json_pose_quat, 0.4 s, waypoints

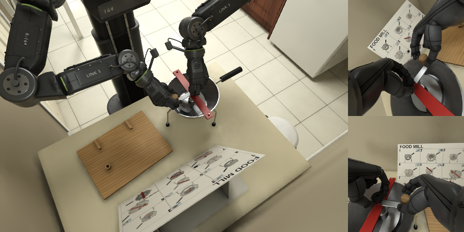R 460 -7 183, 16 65 -75, 97 -24 0, 29, tips 12 19 105, 20 60 106, 5 60 105, -9 34 55, -18 33 50. L 459 62 183, 0 0 -100, -93 36 0, 22, tips 13 -21 105, 20 -56 105, 5 -56 105, -8 -34 55, -18 -33 50. Base. Camera 827 -235 857, -41 24 -88, 53 85 -1
{"right": {"position": [0.460, -0.007, 0.183], "rotation": [0.220, -0.735, -0.577, -0.279], "gripper": 0.029, "thumb": [0.012, 0.019, 0.105], "index": [0.020, 0.060, 0.106], "middle": [0.005, 0.060, 0.105], "ring": [-0.009, 0.034, 0.055], "little": [-0.018, 0.033, 0.050]}, "left": {"position": [0.459, 0.062, 0.183], "rotation": [0.000, -0.566, 0.824, 0.001], "gripper": 0.022, "thumb": [0.013, -0.021, 0.105], "index": [0.020, -0.056, 0.105], "middle": [0.005, -0.056, 0.105], "ring": [-0.008, -0.034, 0.055], "little": [-0.018, -0.033, 0.050]}, "base": [0.000, 0.000, 0.000]}

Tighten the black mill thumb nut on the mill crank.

{"left": {"position": [0.457, 0.062, 0.181], "rotation": [-0.003, -0.276, 0.961, 0.005], "gripper": 0.007, "thumb": [0.014, -0.036, 0.100], "index": [0.019, -0.049, 0.103], "middle": [0.005, -0.049, 0.103], "ring": [-0.008, -0.034, 0.052], "little": [-0.017, -0.033, 0.047]}}
